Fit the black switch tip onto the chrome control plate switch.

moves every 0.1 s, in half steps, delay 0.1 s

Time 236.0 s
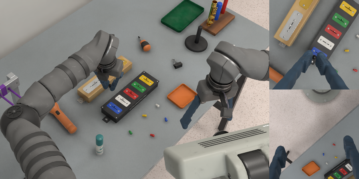C551 R569746423500600500403500475124e651699422 L496779483508597523596499471008e444719398

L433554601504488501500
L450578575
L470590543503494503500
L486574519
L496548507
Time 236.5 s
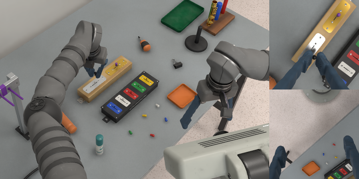C551 R569746423500600500403500475124e651699422 L484789501507597524598498478008e457722405

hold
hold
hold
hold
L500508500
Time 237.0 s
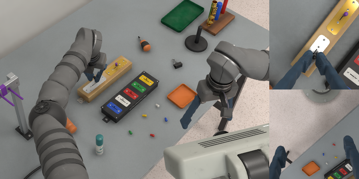C551 R569746423500600500403500475124e651699422 L483795502505597525598500479008e459725405

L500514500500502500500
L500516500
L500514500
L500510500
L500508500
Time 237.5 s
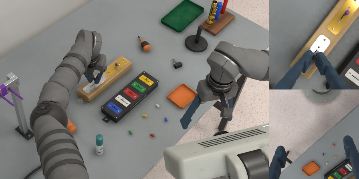C551 R569746423500600500403500475124e651699422 L483797502506597525598500478008e459726405

hold
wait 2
L500502500
hold
L500504500
L500504500
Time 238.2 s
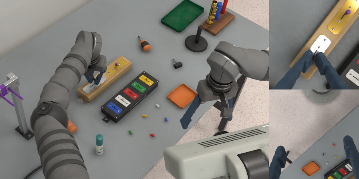C551 R569746423500600500403500475124e651699422 L483798502506597525598500478008e460726405

L500506500
hold
L500504500
hold
hold
hold
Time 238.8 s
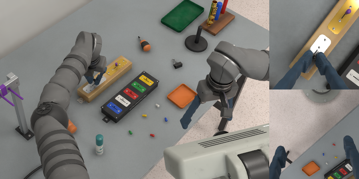C551 R569746423500600500403500475124e651699422 L483799502506597525598500478008e460727405

L501502503
hold
L501502504
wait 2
L501502504
hold
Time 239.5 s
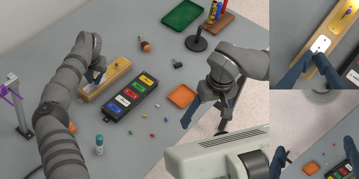C551 R569746423500600500403500475124e651699422 L483799502506597525598500478008e460726405

hold
hold
L501502504
hold
hold
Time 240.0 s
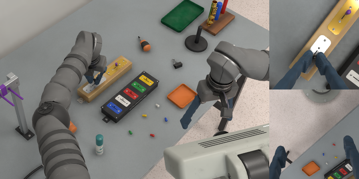C551 R569746423500600500403500475124e651699422 L483799503506597525598500478008e461726405

hold
L501502503
hold
hold
hold
